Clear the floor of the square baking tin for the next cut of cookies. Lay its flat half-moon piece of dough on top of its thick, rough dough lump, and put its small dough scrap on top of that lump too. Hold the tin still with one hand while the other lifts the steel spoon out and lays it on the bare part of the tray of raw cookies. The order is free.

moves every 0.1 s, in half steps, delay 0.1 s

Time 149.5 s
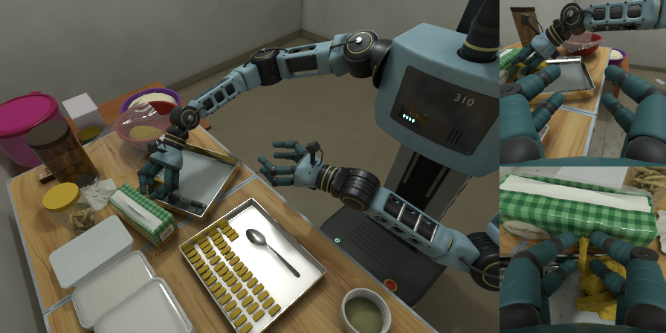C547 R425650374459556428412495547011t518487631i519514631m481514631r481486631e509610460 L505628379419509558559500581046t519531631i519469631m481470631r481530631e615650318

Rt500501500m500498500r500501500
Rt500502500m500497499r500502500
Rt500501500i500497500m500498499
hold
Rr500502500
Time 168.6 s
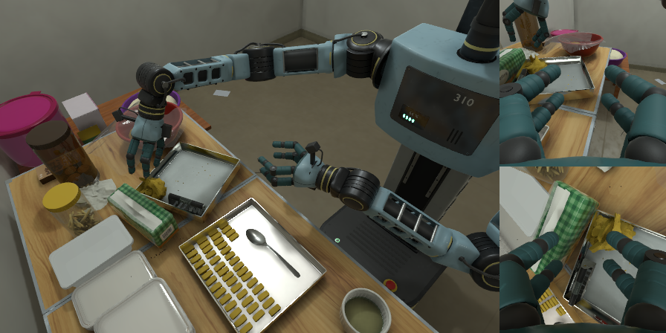C547 R425627382468589468507536593050t518467631i519533631m481533631r481467631e502596445 L505628379419509558559500581046t519531631i519469631m481470631r481530631e615650318

R557420497542504507500
R548436499536502506500
R535452499526502503500
R523472500516502502500
R513486499
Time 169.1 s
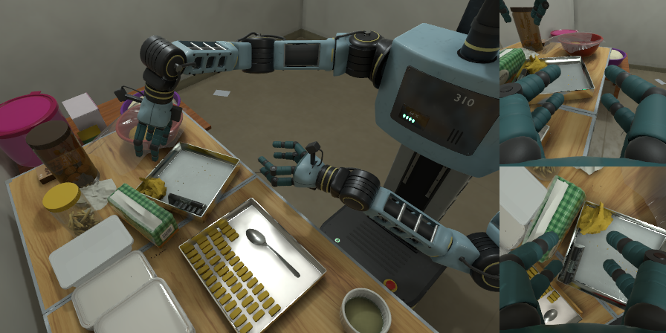C547 R435613382464593491508513599050t518467631i519533631m481533631r481467631e501590441 L505628379419509558559500581046t519531631i519469631m481470631r481530631e615650318

hold
hold
hold
hold
hold
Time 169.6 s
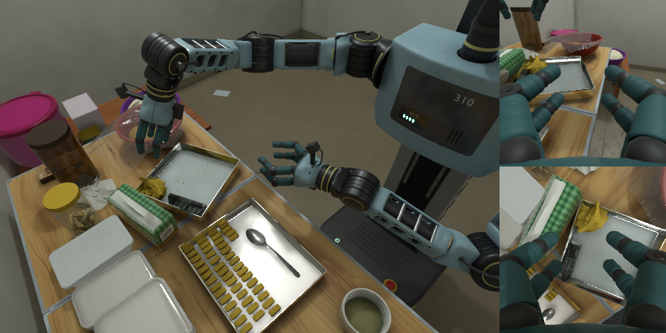C547 R435612382463593493509511599050t518467631i519533631m481533631r481467631e501590441 L505628379419509558559500581046t519531631i519469631m481470631r481530631e615650318

hold
hold
hold
hold
hold
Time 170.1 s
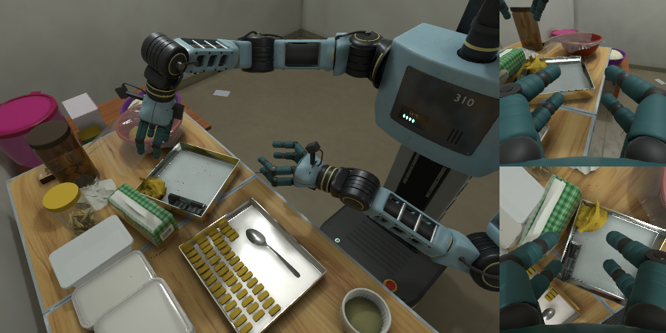C547 R435612382463593493509511599050t518467631i519533631m481533631r481467631e501590441 L505628379419509558559500581046t519531631i519469631m481470631r481530631e615650318

done
